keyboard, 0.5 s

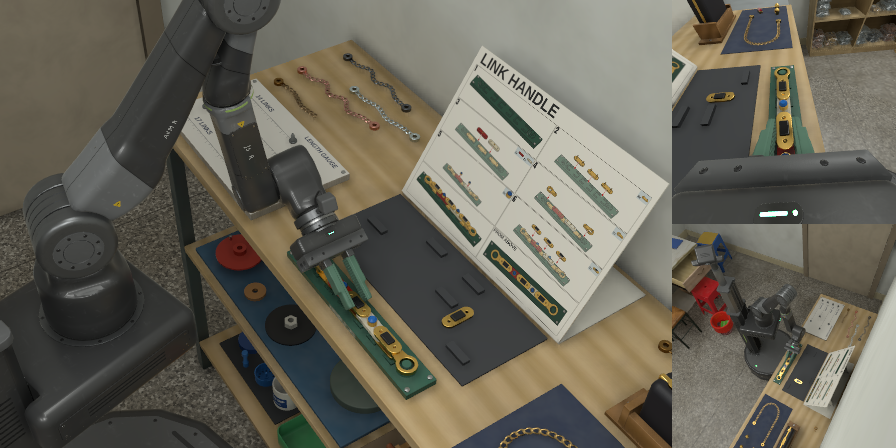R 37 1081 958, 45 56 -70, -84 0 -55, 22. Base. Camera 1972, 0 69 72, 100 0 0

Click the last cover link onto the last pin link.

> d1 r9 s1 i1 z15
